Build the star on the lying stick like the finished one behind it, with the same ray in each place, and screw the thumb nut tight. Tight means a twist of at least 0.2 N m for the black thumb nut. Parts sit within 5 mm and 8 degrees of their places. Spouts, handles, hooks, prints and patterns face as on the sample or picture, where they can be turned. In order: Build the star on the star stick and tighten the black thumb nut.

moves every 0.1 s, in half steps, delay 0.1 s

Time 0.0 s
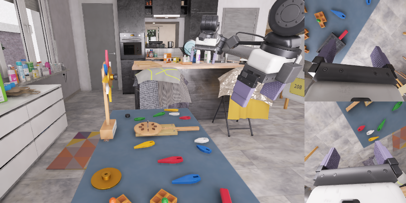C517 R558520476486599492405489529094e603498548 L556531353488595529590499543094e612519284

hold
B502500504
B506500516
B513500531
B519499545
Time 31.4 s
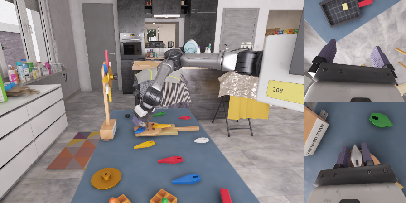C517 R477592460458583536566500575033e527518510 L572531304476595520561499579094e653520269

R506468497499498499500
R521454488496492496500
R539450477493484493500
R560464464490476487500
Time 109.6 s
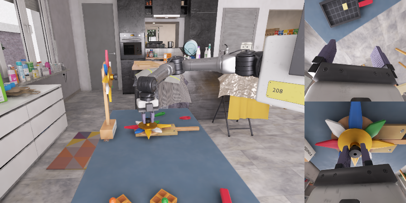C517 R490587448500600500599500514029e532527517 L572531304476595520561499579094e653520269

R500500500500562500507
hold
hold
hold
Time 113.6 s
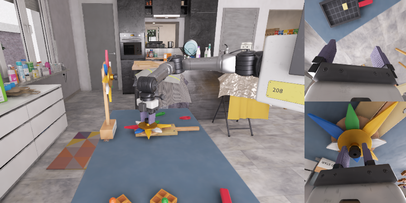C517 R490587448500600500579500439036e532525517 L572531304476595520561499579094e653520269

hold
hold
hold
hold
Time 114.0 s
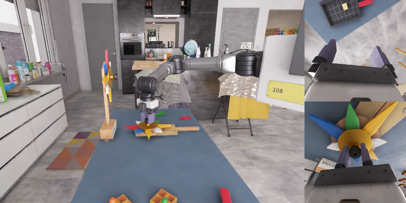C517 R490587448500600500579500439029e532525517 L572531305476595520561499579094e653520269

R500500500500500500495
R500500500500502500500
R500500500500516500500
R500502500500536500500
R500502500500566500500
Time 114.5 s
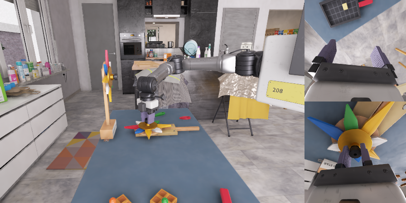C517 R490587448500600500573500432028e532525517 L572531305476595520561499579094e653520269

R500502500500592500500e499498499
R500502500500604500500
R500502500500608500500
R500502500500608500500
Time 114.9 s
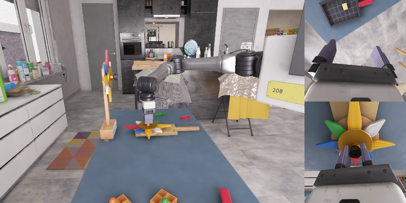C517 R490587448500600500512500401028e532525517 L572531305476595520561499579094e653520269

R500502500500606500500e499496499
R500502500500606500500
R500502500500608500500
R500502500500608500500
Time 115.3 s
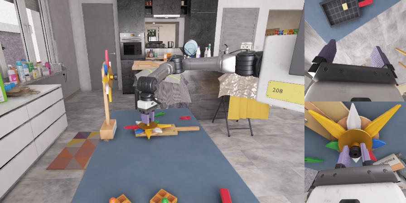C517 R490587448500600500436500423028e532525517 L572531305476595520561499579094e653520269

R500500500500606500500
R500500500500606500500
R500500500500608500500e499498499
R500500500500608500500
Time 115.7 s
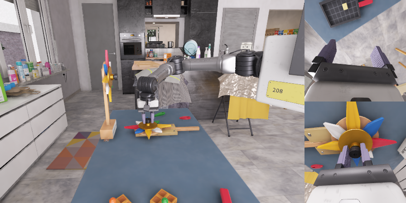C517 R490587448500600500400500494028e532526517 L572531304476595520561499579094e653520269

R500500500500606500500
R500500500500606500500
R500500500500608500500
R500500500500608500500e499496499
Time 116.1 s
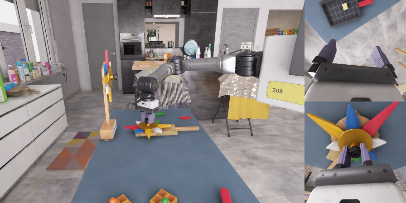C517 R490587448500600500427500569028e532526517 L572531304476595520561499579094e653520269

R500500500500608500500
R500500500500606500500
R500500500500606500500
R500500500500608500500
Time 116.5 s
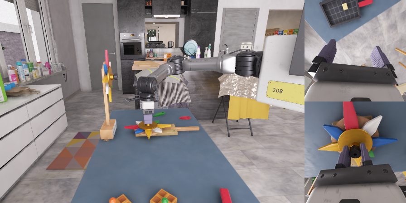C517 R490587448500600500500500600028e532526517 L572531305476595520561499579094e653520269

R500500500499608501500
R500500500500606500500e499496499
R500500500500606500500
R500500500500608500500
